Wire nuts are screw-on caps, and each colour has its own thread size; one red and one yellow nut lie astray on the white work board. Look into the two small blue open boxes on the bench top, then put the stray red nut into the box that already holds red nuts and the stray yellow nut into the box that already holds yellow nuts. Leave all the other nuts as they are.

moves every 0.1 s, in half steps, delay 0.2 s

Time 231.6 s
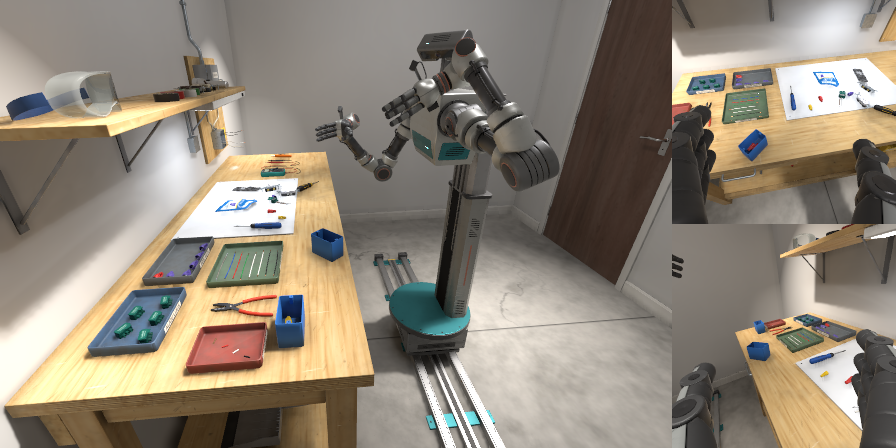C526 R496564606466507406406505535126t500425645i523574647m500574647r477574647e560627681 L540531506413550506512509599126t500576645i523426647m500426647r477426647e616556444

hold
B500502501
B500509505
B500518510
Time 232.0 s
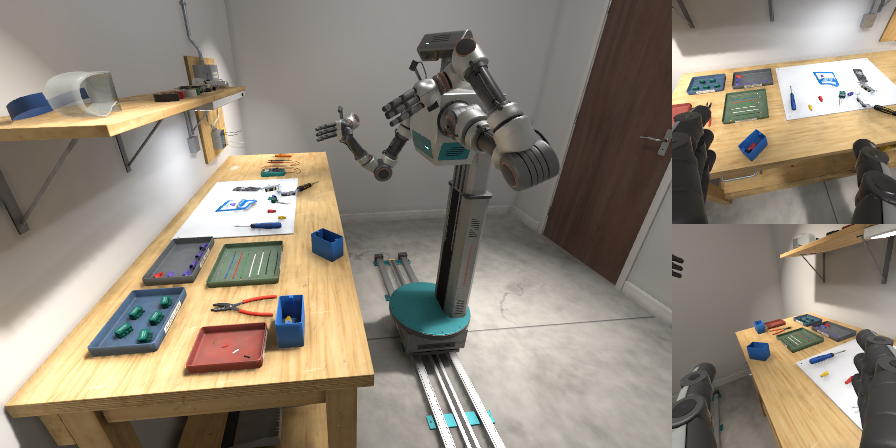C526 R496564606466507406406505535126t500425645i523574647m500574647r477574647e560627681 L540531506413550506512509599126t500576645i523426647m500426647r477426647e616556444

B500528515
B500536519
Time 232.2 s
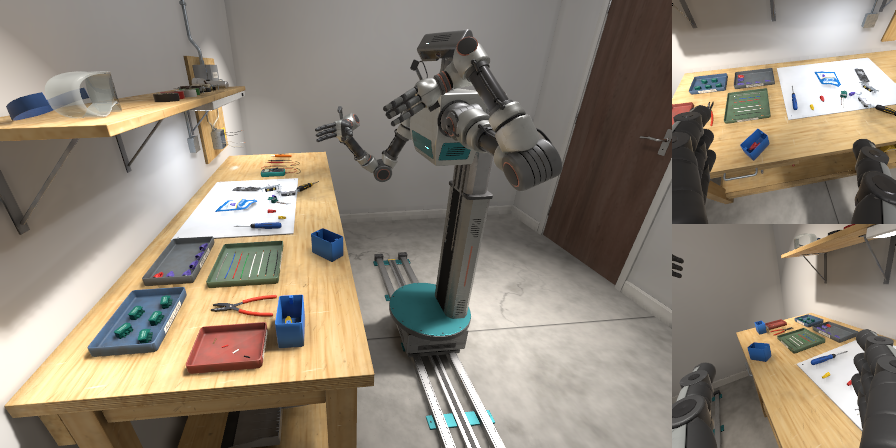C526 R496564602467507406406505533126t500425645i523574647m500574647r477574647e559627677 L541531502413550505511509599126t500576645i523426647m500426647r477426647e618556440

B500544523
B501550527
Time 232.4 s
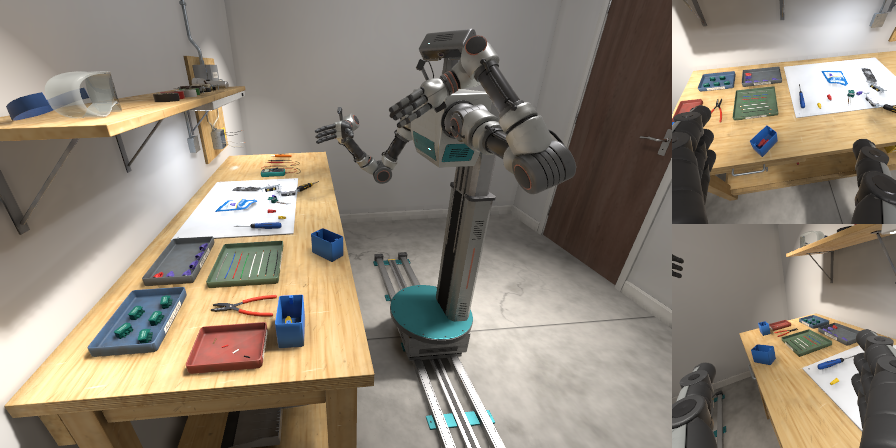C526 R497564590470507405405505531126t500425645i523574647m500574647r477574647e558627667 L545531491413550502508509599126t500576645i523426647m500426647r477426647e624556432

B503556530
B505560532
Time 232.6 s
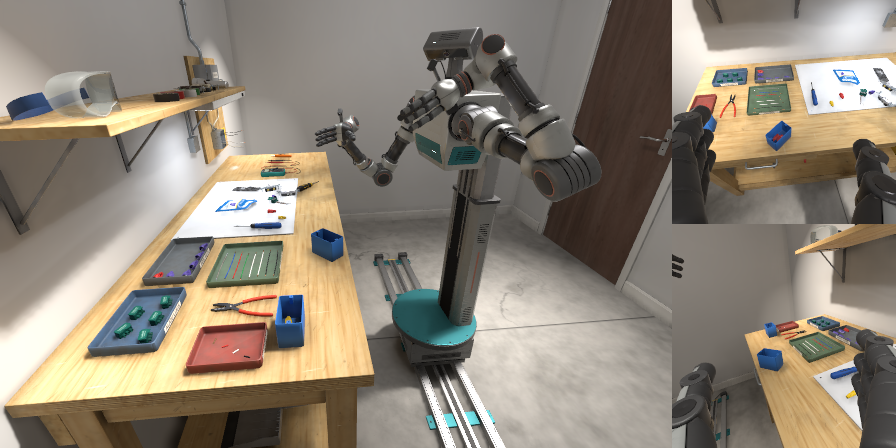C526 R498564573474507404404505527126t500425645i523574647m500574647r477574647e556627653 L550531477413550499504509600126t500576645i523426647m500426647r477426647e631556421

B507564534
B508566536
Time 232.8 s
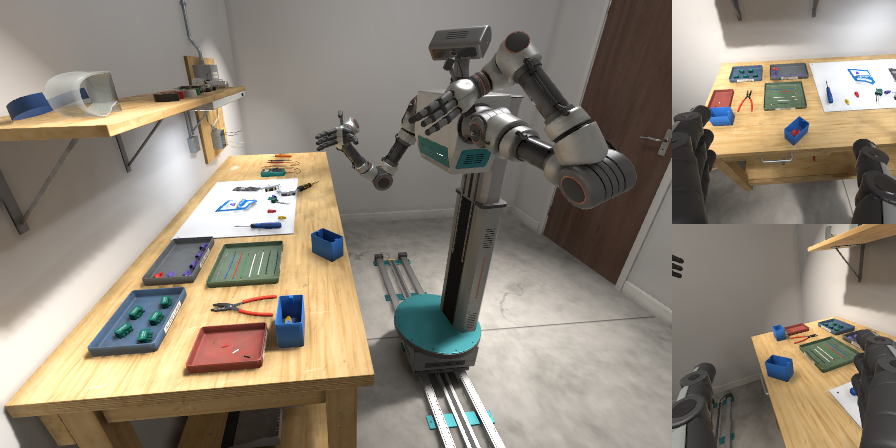C526 R500564554478507403403505522126t500425645i523574647m500574647r477574647e553627636 L556531460413550494499509600126t500576645i523426647m500426647r477426647e640556409

B509567536
B512566536
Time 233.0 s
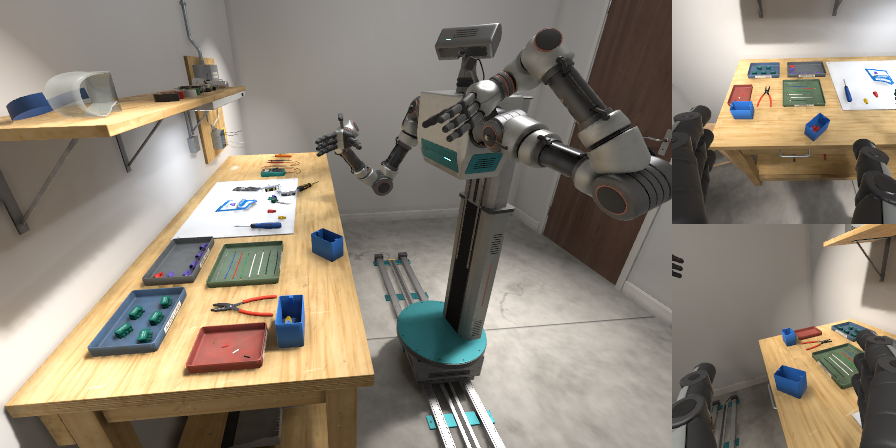C526 R501564532484507402401505516126t500425645i523574647m500574647r477574647e550627617 L563532441414550490493509599126t500576645i523426647m500426647r477426647e650556395

B514564535
B514561534
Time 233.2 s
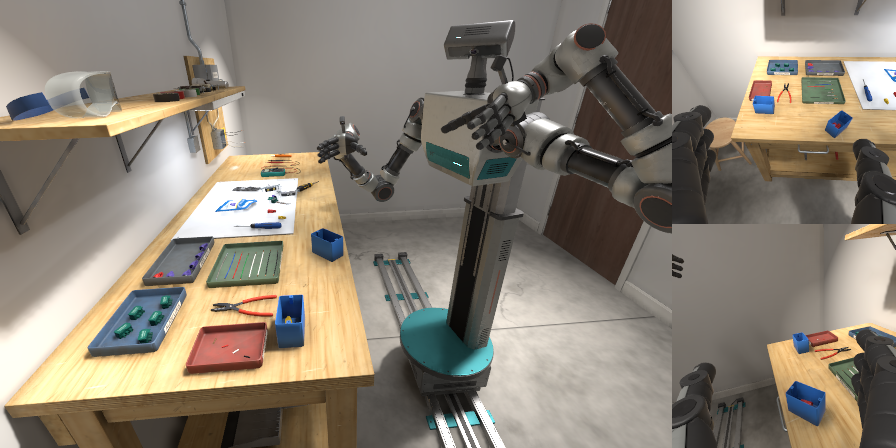C526 R505564509490507401401505511126t500425645i523574647m500574647r477574647e548627598 L572531422414550485488509599126t500576645i523426647m500426647r477426647e660556381

B515557532
B516551529
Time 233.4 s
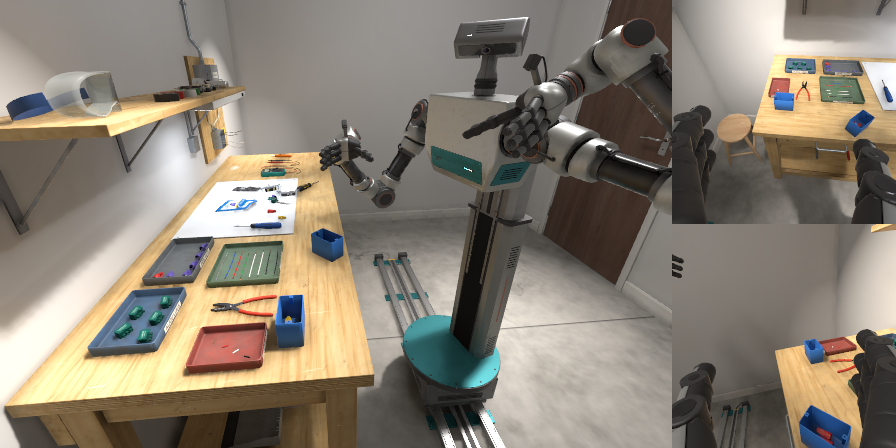C526 R507564489495507400400505506126t500425645i523574647m500574647r477574647e546627579 L579532405415550480483509598126t500576645i523426647m500426647r477426647e670556369

B515545525
B513538521
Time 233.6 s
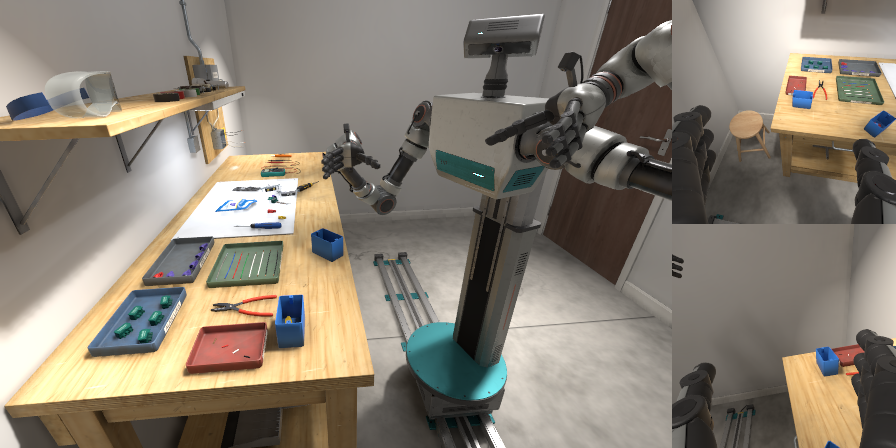C526 R509564475498507400400505502126t500425645i523574647m500574647r477574647e545627571 L584532394416550477479509597126t500576645i523426647m500426647r477426647e674556364

B511530518
B508522513
